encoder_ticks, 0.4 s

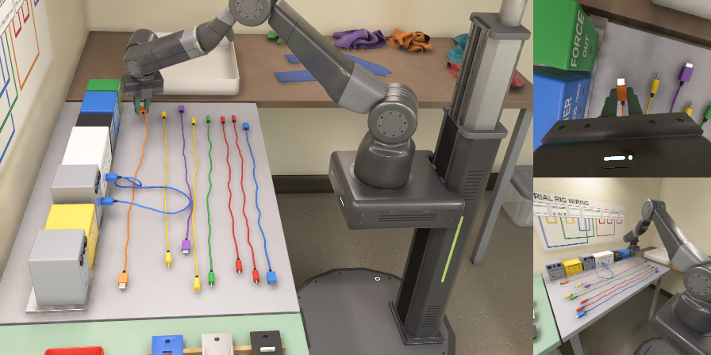R joints 19 64 52 -14 56 59, 696 -338 842, 8 -25 -97, -94 -33 1, 17. Torso joints 431. Base. Camera 564 1259 1689, -13 -82 -56, -99 11 6
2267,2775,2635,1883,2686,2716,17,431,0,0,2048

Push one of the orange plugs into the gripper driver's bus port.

2277,2735,2678,1952,2625,2379,0,431,0,0,2048
